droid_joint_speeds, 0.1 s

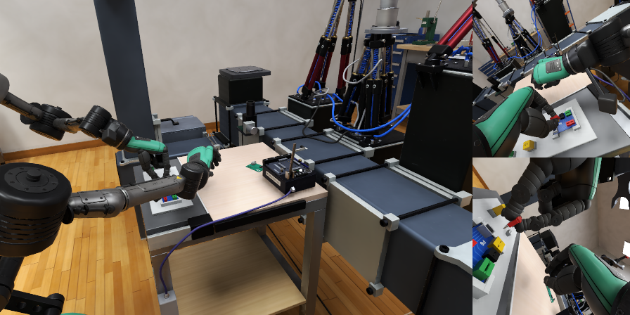R joints 69 18 -86 60 -8 22 43, 632 98 814, 53 51 -68, -3 81 58, 3, tips 15 38 124, 21 56 125, 4 56 125, -12 56 122, -28 59 110. L joints 39 36 -54 121 7 -81 71, 496 73 826, 17 -12 -98, -98 -13 -15, 0, tips 15 -38 124, 17 -53 125, 6 -45 63, -10 -41 57, -22 -41 51. Torso joints 224. Base. Camera 467 -696 1221, 27 87 -42, 95 -31 -3

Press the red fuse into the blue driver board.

[0.00, -0.01, 0.00, -0.02, 0.00, 0.00, 0.00, 0.97, 0.000, 0.000, 0.000, 0.000, 0.000, 0.000, 0.000, 0.000, 0.000, 0.000, 0.000, 0.000, 0.000, 0.000, 0.000, -0.05, -0.14, -0.12, -0.19, -0.24, 0.12, 0.10, 1.00, 0.000, 0.000, 0.000, 0.000, 0.000, 0.000, 0.000, 0.000, 0.000, 0.004, -0.017, -0.008, -0.005, -0.013, -0.011, 0.000, 0.000, 0.000, 0.00]
